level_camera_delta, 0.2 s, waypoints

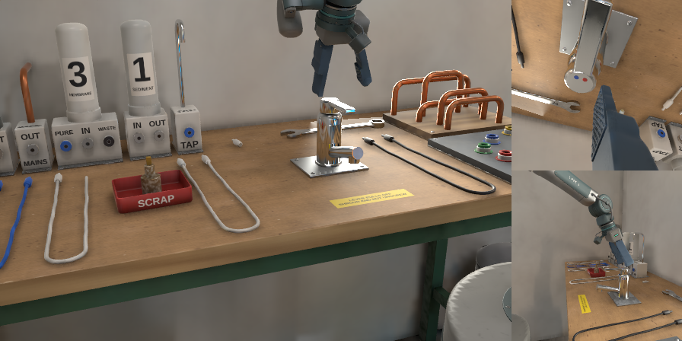R 122 191 964, -11 92 37, -96 0 -29, 81. Camera 360, -1 35 94, 100 3 0

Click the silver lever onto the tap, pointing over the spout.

R504462486500500500509
